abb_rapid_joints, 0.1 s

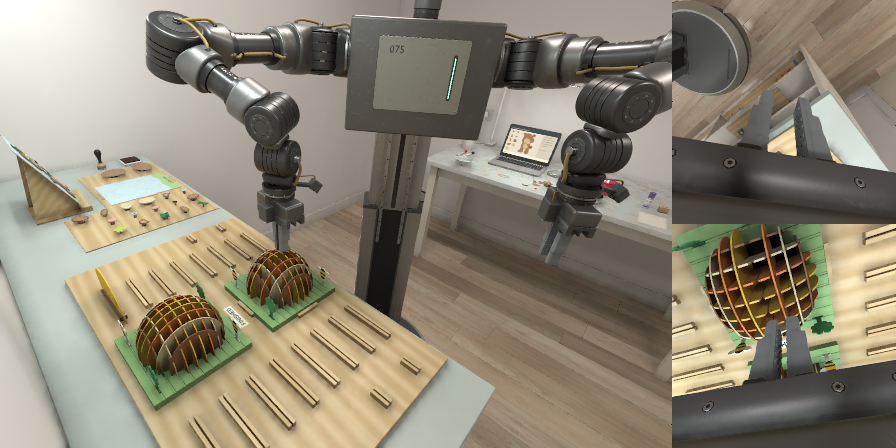R joints 94 41 -119 120 -65 -10 27, 425 -278 173, 0 1 -100, 64 77 1, 7. L joints 104 39 -116 119 -70 1 78, 455 273 243, 0 0 -100, 100 0 0, 22. Torso joints 914. Base. Camera 1065 -98 613, -86 -8 -50, -12 99 5
T_ROB_R: MoveAbsJ [94.5,40.6,-119.1,120.4,-65.0,-10.0,26.8], vmax, fine, tool0;
T_ROB_R: g_MoveTo 6.9;
T_ROB_L: MoveAbsJ [103.6,39.3,-116.1,119.1,-69.8,0.9,77.7], vmax, fine, tool0;
T_ROB_L: g_MoveTo 21.6;
Set_torso [913.6];
Set_base [0.0,0.0,0.0];

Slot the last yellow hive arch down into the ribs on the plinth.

T_ROB_R: MoveAbsJ [95.3,47.9,-120.6,116.5,-63.9,-8.4,28.8], vmax, fine, tool0;
T_ROB_R: g_MoveTo 22.0;
T_ROB_L: MoveAbsJ [102.9,39.0,-116.3,118.7,-69.5,0.3,77.6], vmax, fine, tool0;
Set_torso [918.8];
